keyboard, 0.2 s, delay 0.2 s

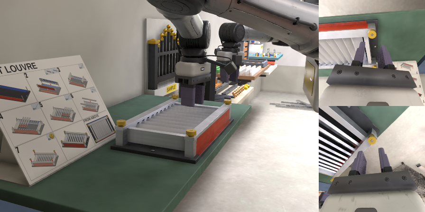R 269 195 1324, 0 100 0, 87 0 49, 33. L 92 195 917, 0 100 0, -61 0 -79, 33. Base. Camera 365, 0 23 97, 100 -2 0

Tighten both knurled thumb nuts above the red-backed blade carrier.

-
